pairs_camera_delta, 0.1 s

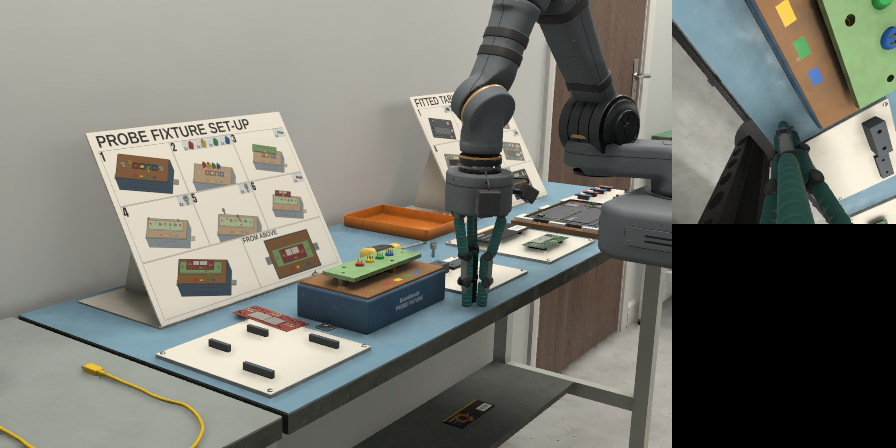R 213 113 1360, -1 97 23, -90 -11 43, 11. Base. Camera 429, 1 -97 -23

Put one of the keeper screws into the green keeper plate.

position x=-1 y=-17 z=-5 rotation rx=-1.5 ry=+1.4 rz=+0.3 grip=-2
